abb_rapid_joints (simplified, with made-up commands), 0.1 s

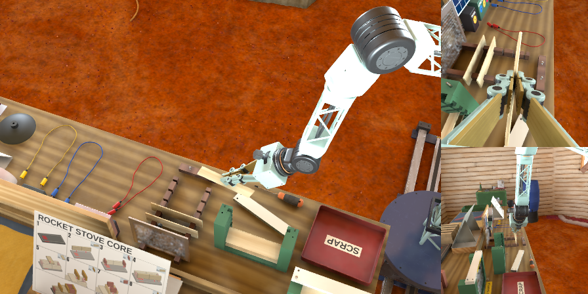R joints -34 60 111 31 -38 -1, 854 427 197, 71 10 -70, 7 -100 -7, 4. Torso joints 334. Base. Camera 539 1312 1822, 20 -51 -84, -93 -36 0
MoveAbsJ [-34.0,59.9,110.9,31.1,-37.8,-1.4], v10, fine, tool0;
g_MoveTo 3.8;
Set_torso [334.0];
Set_base [0.0,0.0,0.0];

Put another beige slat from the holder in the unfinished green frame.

MoveAbsJ [-31.4,58.2,116.6,12.2,-40.1,17.2], v800, fine, tool0;
g_MoveTo 0.0;
Set_base [0.2,0.0,0.0];
